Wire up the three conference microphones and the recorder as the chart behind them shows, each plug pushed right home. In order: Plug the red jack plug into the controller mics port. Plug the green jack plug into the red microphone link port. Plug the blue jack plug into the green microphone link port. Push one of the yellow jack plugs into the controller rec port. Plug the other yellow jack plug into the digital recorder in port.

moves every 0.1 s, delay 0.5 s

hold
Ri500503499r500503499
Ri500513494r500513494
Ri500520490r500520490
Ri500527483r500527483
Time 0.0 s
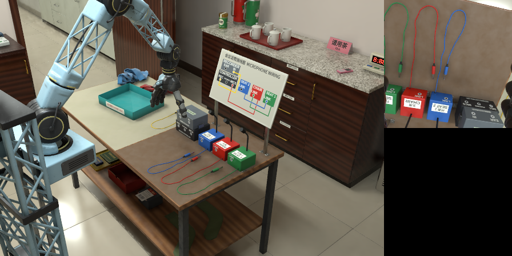C531 R477742694500600500427500568152t500408676i530590678m500590678r470590678e433594621

Ri500521485r500521485
Ri500514489r500514489
Ri500507494r500507494
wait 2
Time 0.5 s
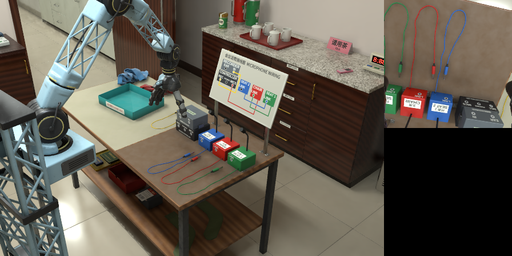C531 R477742694500600500427500568152t500407676i530610668m500590678r470610668e433594621

R501503500t500504500m500497500
R503509501t500507500m500493500
R506516502t500510500m500490500
R509522503t500510499m500490499
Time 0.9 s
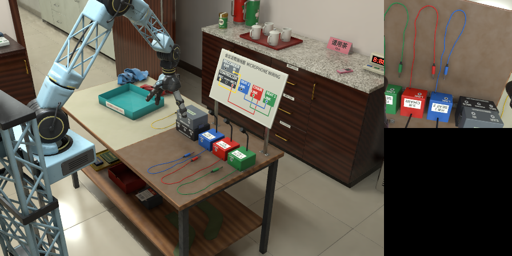C531 R477742694499600500427500568152t500407676i530624657m500590678r470624657e433594621

R510525503501501500500t500509499m500490499
R510527503t500508500m500490500
R510527503t500507500m500490500
R510528503t500506500m500489500
R510528503500501500500t500507500m500489500
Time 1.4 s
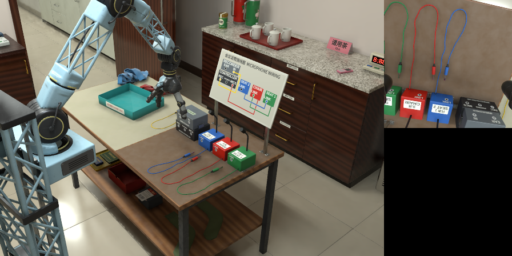C531 R479746694499600500427500568141t500416676i530625657m500581679r470625657e437597624

R511528503t500507500m500489500
R511527504501501500500t500508499m500489500
R510527503t500509499m500489500
R510527503t500509500m500489498
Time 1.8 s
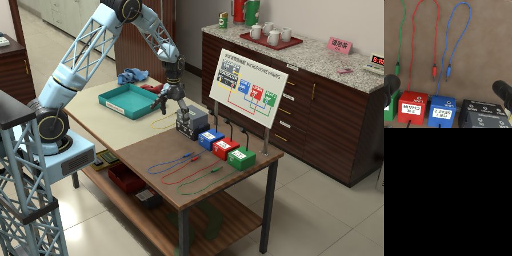C531 R483757696499600500427499569119t500426676i530625657m500568678r470625657e443604628

R511527503t500509500m500489492
R511528503501501500500t500509500m500489487
R510528503t500509500m500490485
R510527503t500509499m500490490
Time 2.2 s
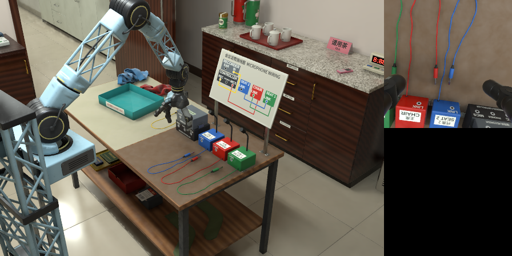C531 R488770697498600501428498570094t500435676i530625657m500553678r470625657e450612633

R510527503t500510494m500490495
R511527503501501500500t500511489m500490499
R511528503t500511485m500495499
R511527503t500510487m500495500
